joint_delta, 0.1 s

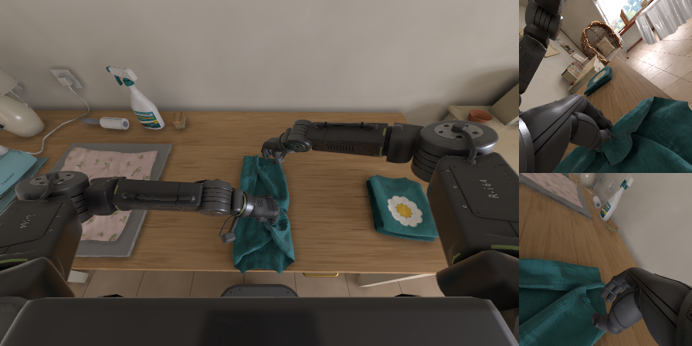R joints 81 30 -107 88 64 -35 30, 569 -42 866, -1 0 -100, 73 68 0, 26, tips 13 21 104, 18 59 105, 3 60 105, -11 60 102, -23 62 92. L joints 62 40 -97 126 46 -37 16, 330 -33 877, 3 -19 -98, -16 97 -19, 0, tips 10 -37 103, 19 -41 105, 3 -43 106, -11 -38 103, -23 -40 91. Torso joints 743. Base. Head 0 54. Camera 127 0 1403, 58 0 -81, 0 -100 0

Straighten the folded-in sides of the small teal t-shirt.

R488483510497441469584498t500498500i500500501m500500501r500500500l500501500 Lt507468480i497521488m501513493r500500500
